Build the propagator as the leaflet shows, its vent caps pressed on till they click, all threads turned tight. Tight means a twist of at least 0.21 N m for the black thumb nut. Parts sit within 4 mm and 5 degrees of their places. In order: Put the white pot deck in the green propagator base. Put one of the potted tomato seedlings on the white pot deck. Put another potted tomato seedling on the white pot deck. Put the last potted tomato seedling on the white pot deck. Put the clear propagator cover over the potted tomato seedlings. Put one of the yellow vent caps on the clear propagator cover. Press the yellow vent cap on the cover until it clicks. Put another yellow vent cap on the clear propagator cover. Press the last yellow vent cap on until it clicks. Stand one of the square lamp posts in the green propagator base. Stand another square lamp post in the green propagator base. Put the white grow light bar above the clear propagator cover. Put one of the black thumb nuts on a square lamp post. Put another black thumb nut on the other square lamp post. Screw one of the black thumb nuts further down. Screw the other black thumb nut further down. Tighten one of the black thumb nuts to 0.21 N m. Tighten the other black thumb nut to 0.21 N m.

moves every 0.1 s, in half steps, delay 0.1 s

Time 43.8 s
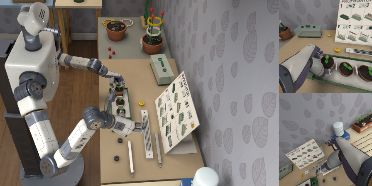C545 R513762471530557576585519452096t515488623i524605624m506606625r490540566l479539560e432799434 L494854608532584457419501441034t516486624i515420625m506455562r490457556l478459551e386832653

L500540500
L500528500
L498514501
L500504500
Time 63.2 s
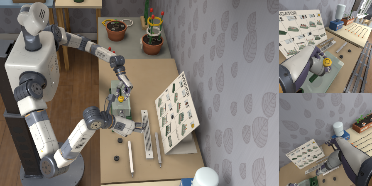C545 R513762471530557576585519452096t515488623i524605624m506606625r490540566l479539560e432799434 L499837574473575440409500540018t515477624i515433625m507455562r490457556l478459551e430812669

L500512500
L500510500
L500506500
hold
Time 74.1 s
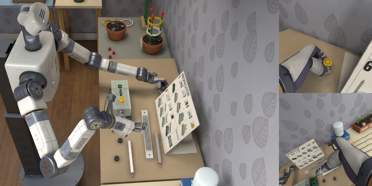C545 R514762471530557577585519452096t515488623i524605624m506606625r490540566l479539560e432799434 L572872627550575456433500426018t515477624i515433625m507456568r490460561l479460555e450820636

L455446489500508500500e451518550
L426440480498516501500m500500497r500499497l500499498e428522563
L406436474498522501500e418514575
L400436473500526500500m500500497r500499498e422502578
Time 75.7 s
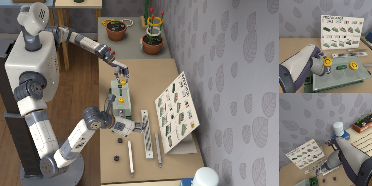C545 R513762471530557577585519452096t515488623i524605624m506606625r490540566l479539560e432800434 L497833605515575435403500477018t515478624i515434625m507455563r490458556l478459551e401804683

L482514495
hold
hold
hold
hold
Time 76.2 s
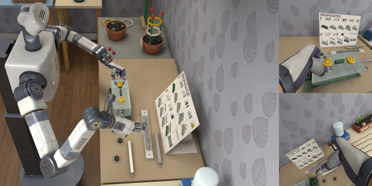C545 R513762471530557577585519452096t515488623i524605624m506606625r490540566l479539560e432799434 L495835605514575435402500479018t515478624i515434625m507455563r490458556l478459551e400803684

L503502501501500502500
L503506501
L503510501
L502510499
L500510500
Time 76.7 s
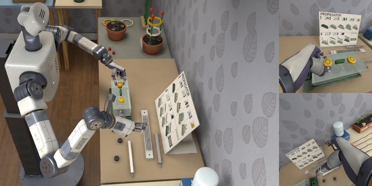C545 R514762471530557576585519452096t515488623i524605624m506606625r490540566l479539560e432799434 L496837605513575435402499479018t515478624i515434625m507455563r490458556l478459551e400804683

L500512500
L500514500
L500510500
L500506500
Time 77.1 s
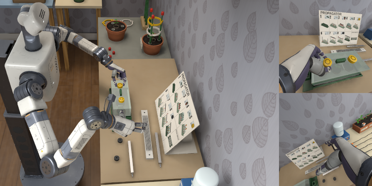C545 R513762471530557576585519452096t515488623i524605624m506606625r490540566l479539560e432799434 L496839605513575435402499479018t515478624i515434625m507455563r490458556l478459551e400805683

hold
hold
L500500500
hold
hold
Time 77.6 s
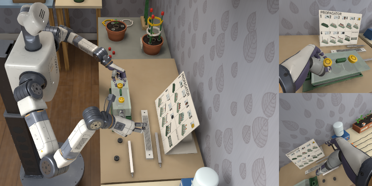C545 R513762471530557576585519452096t515488623i524605624m506606625r490540566l479539560e432800434 L496839605513575435402499479018t516478624i515434625m507455563r490458556l478459551e400805683

hold
Li502514496r499499499
L500502500t500493499i501507499
L500504500t500501500i500499500r500501500
Lt500502500i500498500r501501500
Lt500504500i500496500
L500502500t500506500i500492500m500501503r500501502l500501501
Lt499505500i500492500m500501506r500501506l501503503
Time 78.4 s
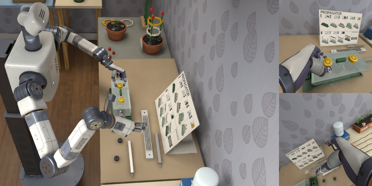C545 R513762471530557577585519452096t515488623i524605624m506606625r490540566l479539560e432799434 L496839605513575435402499479023t516481624i515430625m507455563r491458556l478459551e400805683

Lt499501500l501502505
Li500497500m500500506
Li500499500m499500505r500500502
Li500501500m499500505r499500502l500500502
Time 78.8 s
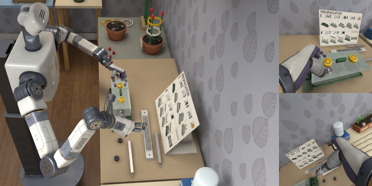C545 R513762471530557577585519452096t515488623i524605624m506606625r490540566l479539560e432799434 L496839605513575435402499479029t515483624i515423625m507456570r491459562l479461556e400805683

L500496500i500501500
L500488500r500500502l500500502
L500478500r500500502l500500502
L500468500
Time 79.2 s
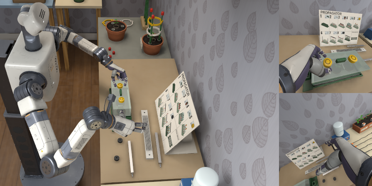C545 R513762471530557576585519452096t515488623i524605624m506606625r490540566l479539560e432799434 L496838605513575435402499479028t515483624i515423625m506456574r490459564l479461558e400804683

L500470500
hold
hold
hold
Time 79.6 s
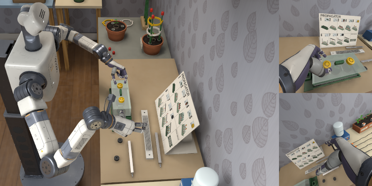C545 R513762471530557577585519452096t515488623i524605624m506606625r490540566l479539560e432799434 L496833605513575435402499479028t515483624i515423625m506456574r490459565l478461559e401802684

L500500500t500495500i500505500
L499496498
L498494496t500495500i500505500
L498496496t500496500i500505500
Lt500496500i500505500
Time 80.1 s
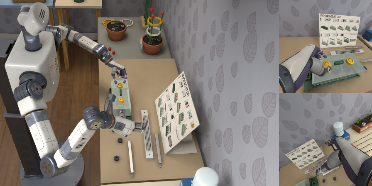C545 R513762471530557576585519452096t515488623i524605624m506606625r490540566l479539560e432799434 L495832604513575435402499479021t515478624i515428625m506456574r490459566l478461559e401803684

L500502500t500496500i500505500
L500506500t500496500i500505500
L500508500t500496500i500505500
L500510500t500496500i500505500
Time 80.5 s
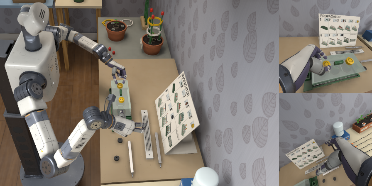C545 R514762471530557576585519452096t515488623i524605624m506606625r490540566l479539560e432799434 L495833604513575435402499479014t515474624i516434626m506456574r490459566l478461559e401803684

L500510500t500495500i500505500
L500512500t500496500i500505500
L498512501t500496500i500505500
L496512502t500495500i500501500
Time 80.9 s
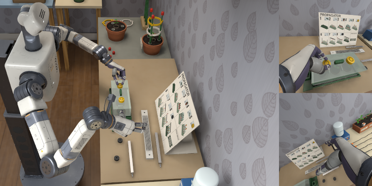C545 R513762471530557577585519452096t515488623i524605624m506606625r490540566l479539560e432799434 L495835604514575435402499479007t516469625i516439626m506456574r490459566l478461559e400804683

L496516502t500495499i501507498
L496520502t500493498i501509497m500500498r500500498l501499499
L495524503m501500497r500500497l501499498
L495528503l501500497
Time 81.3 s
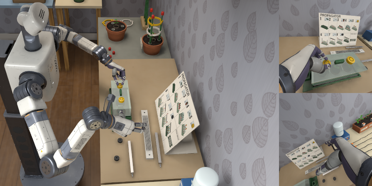C545 R513762471530557577585519452096t515488623i524605624m506606625r490540566l479539560e432799434 L495835604515574435402501479006t518468625i516438626m506456573r490459565l479461559e399804683

L495532503m500500497r500500498l500500498
L492536502
L492540502
L492544502
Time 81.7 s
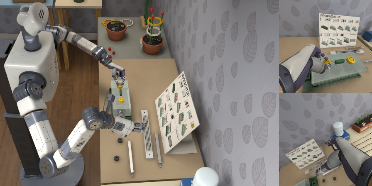C545 R513762471530557577585519452096t515488623i524605624m506606625r490540566l479539560e432800434 L495836605516573434402502479006t519468625i517438626m506456570r490459562l479460556e398804683

L492546502
L492546502
L505502502501500502500
hold
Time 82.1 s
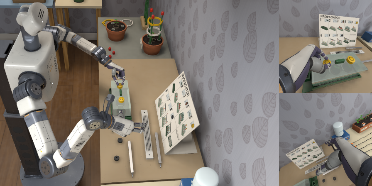C545 R513762471531557577585519452096t515488623i524605624m506606625r490540566l479539560e432800434 L495836605517573434402503479006t520467624i518437626m506456570r490459562l479460556e398804683

hold
hold
hold
hold
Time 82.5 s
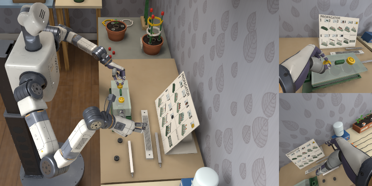C545 R513762471530557577585519452096t515488623i524605624m506606625r490540566l479539560e432799434 L496835605516573434402503479005t518468625i516440626m506456570r490459562l479460556e398804683

L500500500500500500500
hold
L501502502
Lt498495498m500500499r500500499l500500499
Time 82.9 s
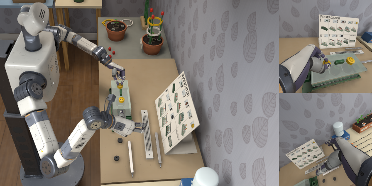C545 R513762471530557576585519452096t515488623i524605624m506606625r490540566l479539560e432799434 L495835604516573433402503479000t518466624i517447624m506456570r490459562l479460556e398804683

hold
L503500501500500500500
hold
hold
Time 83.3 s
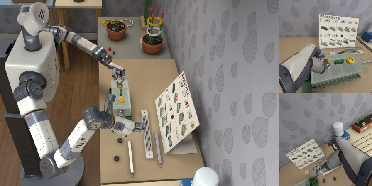C545 R513762471530557577585519452096t515488623i524605624m506606625r490540566l479539560e432799434 L495835604516573433402503479000t516463623i517447623m506456569r490459561l478460555e398804683

Lt499496499i500502499
Lt499496499i500503499m500500499r500499499l501499499
Lt500496499i501504499
L498504501t500501500i500499500l501500500
L499506503t500512502i499486502m500500502r500500502l500500502
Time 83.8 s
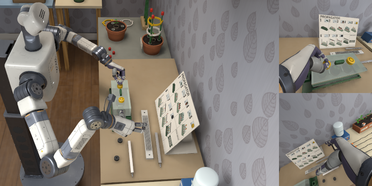C545 R513762471530557577585519452096t515488623i524605624m506606625r490540566l479539560e432799434 L495835605516573433402503479000t516461622i517448623m506456568r490459560l479460555e398804683

L501506502501500502500t499523502i498475502m500499503r500501505
Lt498525502i498476502m500499504l500500502
Lt497523501i499483500m500500502r500501503l500500502
Lt499509500i500494500m500500502r500500502
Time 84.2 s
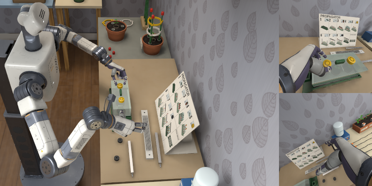C545 R514762471530557576585519452096t515488623i524605624m506606625r490540566l479539560e432799434 L496836605516573434402502479031t515484624i515422625m506455572r490460565l478460557e398804683

Lt500502500i500498500m500501503r500500501
Lt500498500l500501501
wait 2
Ll501500501
L500496500
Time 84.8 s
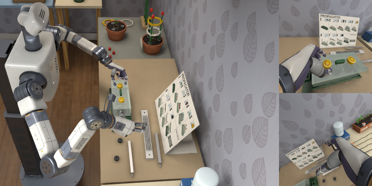C545 R514762471530557577585519452096t515488623i524605624m506606625r490540566l479539560e432799434 L496836605516573434402502479033t515486624i515420625m506456575r490460566l478461559e398804683

L500482500
L500464500
L500454500
L500452500
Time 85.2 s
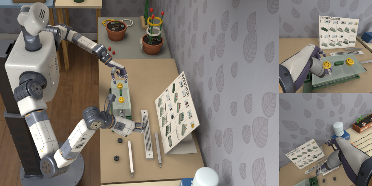C545 R513762471530557576585519452096t515488623i524605624m506606625r490540566l479539560e432799434 L496830605516573434402502479033t515486624i515420625m506456575r490460566l479461560e400801685

L500466500
hold
hold
L500500500
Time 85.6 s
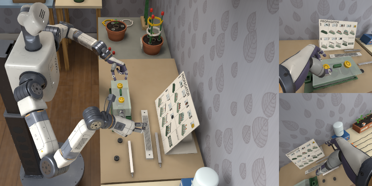C545 R514762471530557576585519452096t515488623i524605624m506606625r490540566l479539560e432799434 L496825605516573434402502479033t515486624i515420625m506456575r490460566l479461560e401799686

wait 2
L502500504e496508495
L503500510500498500500e489516492
L503500516e484526485
L504500522500498500500e477534480
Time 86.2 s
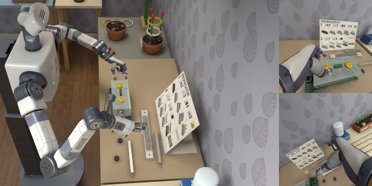C545 R514762471530557577585519452096t515488623i524605624m506606625r490540566l479539560e432800434 L496825607516573434402502478033t515486624i515420625m506456575r490460566l479461560e399802684

L502502532499498503500e469540473
L498504543497496504500e462544467
L491508555497496504500e452548461
L483510566497496504500e443550454
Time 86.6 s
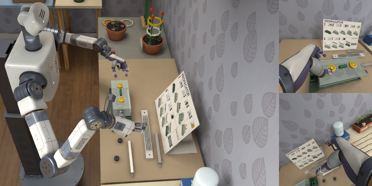C545 R514762471530557577585519452096t515488623i524605624m506606625r490540566l479539560e432800434 L496826615516572433403500476033t515486624i515420625m506456575r490460566l479461560e391811678

R500500500 L472514576497496504500e438546450
L459520582495496504500e432540446
L446522586495496504500e426534443
L434522589496496502500e425526441
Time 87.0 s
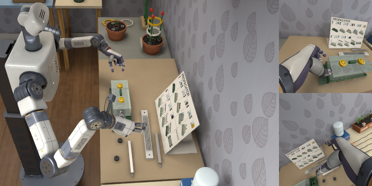C545 R514762471530557577585519452096t515488623i524605624m506606625r490540566l479539560e432800434 L487830632516571431404497473033t515486624i515420625m506456575r490460566l479461560e377820666

L424522587497496499500e425518441
L419520581499496498500e428510443
L416518574501496497500e434504445
L420514565502496499500e442500453
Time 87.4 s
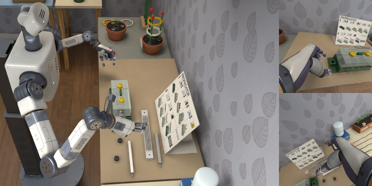C545 R513762471530557577585519452096t515488623i524605624m506606625r490540566l479539560e432800434 L471834649520570431405498470033t515486624i515420625m506456575r490460566l479461560e361823654

L426510553504496498500e451496459
L438506541503496496500e461494465
L454504529e473496475
L473502517502500499500
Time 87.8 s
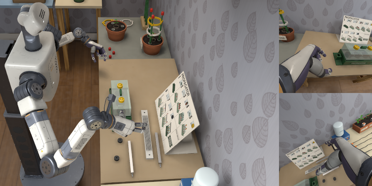C545 R513762471530557577585519452096t515488623i524605624m506606625r490540566l479539560e432800434 L457835658523570433405500467033t515486624i515420625m506456575r490460566l479461560e353822646

hold
L499500503
hold
hold
L500518500
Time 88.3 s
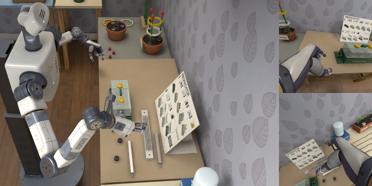C545 R514762471530557577585519452096t515488623i524605624m506606625r490540566l479539560e432800434 L456835659523571433405500468033t515486624i515420625m506456575r490460566l479461560e352821646

L502534499
L502536499
L500530500
hold
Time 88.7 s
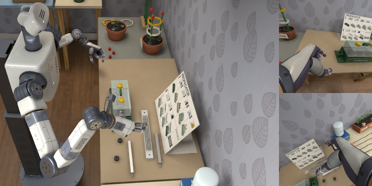C545 R514762471530557576585519452096t515488623i524605624m506606625r490540566l479539560e432800434 L456841659523571433405500468033t515486624i515420625m506456575r490460566l479461560e352823644

L500506500
hold
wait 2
R499500503
R500498509504498500500
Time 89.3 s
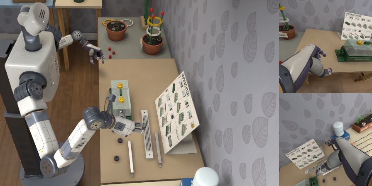C545 R514762471530557576585519452096t515488623i524605624m506606625r490540566l479539560e432800434 L456843659523571433405500468033t515486624i515420625m506456575r490460566l479461560e352823643

R501498520509494500500e497500499
R501496530514490498500e494500496
R499492538519488498500e494500496
R498490547524486499500e495502498
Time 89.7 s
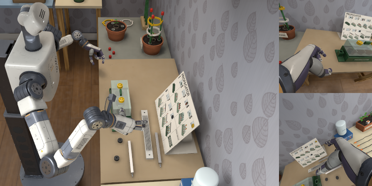C545 R513761476527551582588522458096t515488623i524605624m506606625r490540566l479539560e431800433 L456843659523571433405500468033t515486624i515420625m506456575r490460566l479461560e352823643

R496486555529484501500e495500498
R492484562538484504500e493502499
R489480565546482507500e492504497
R485474565549480510500e492504497
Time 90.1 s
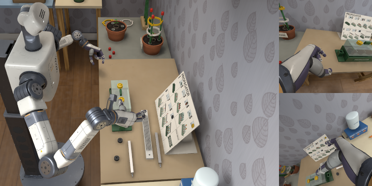C545 R512757489516530594591532474096t515488623i524605624m506606625r490540566l479539560e430800433 L456843659523571433405500468033t515486624i515420625m506456575r490460566l479461560e352823643

R482468564555480513500e492502497
R482462560562480519500e489502496
R483458553568480525500e487502495
R488456539573480531500e488502497
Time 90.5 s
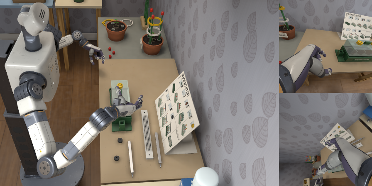C545 R507749502501490600588548504096t515488623i524605624m506606625r490540566l479539560e428800432 L456843659523571433405500468033t515486624i515420625m506456575r490460566l479461560e352823643

R493456528577482541500e488504497
R505460511581486548500e488504497
R519466498582488556500e487504495
R534478484586488563500e487502495
